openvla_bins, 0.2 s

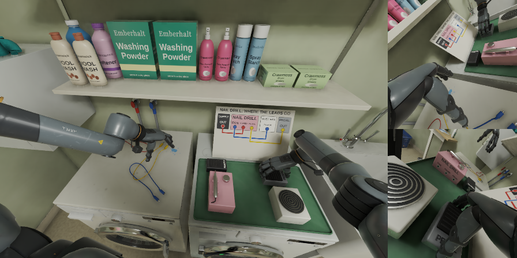R 399 233 733, 1 75 66, -99 -6 8, 96, tips 17 -21 119, 29 101 124, 6 101 125, -17 102 122. L -146 96 628, 0 75 66, -72 45 -52, 96, tips 17 13 122, 29 -106 123, 6 -107 125, -18 -107 121. Base. Camera 704, 0 -75 -66

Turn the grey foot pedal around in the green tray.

129 128 128 128 128 128 255 129 126 127 128 130 128 128 130 128 128 130 128 128 128 128 128 128 128 255 128 128 128 128 128 128 128 128 128 128 128 128 128 128 128
